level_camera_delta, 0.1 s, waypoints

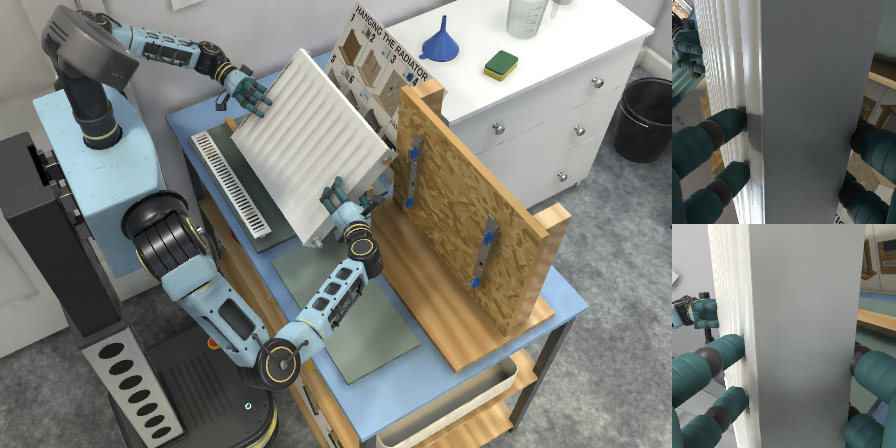R -8 1224 999, -20 20 96, 71 70 1, 41, tips 19 -29 129, 19 29 130, -19 27 130, -19 -30 130. L -196 1240 1291, 75 23 -62, 32 70 64, 45, tips 19 31 129, 19 -30 131, -19 -29 131, -19 31 131. Base. Camera 1415, -2 80 60, 100 2 0

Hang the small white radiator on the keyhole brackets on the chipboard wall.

R512477492512504469485t500523493i501464485m501467487r501539482 L515477497520496474486t500476494i500540482m500540482r500460484 B500500500
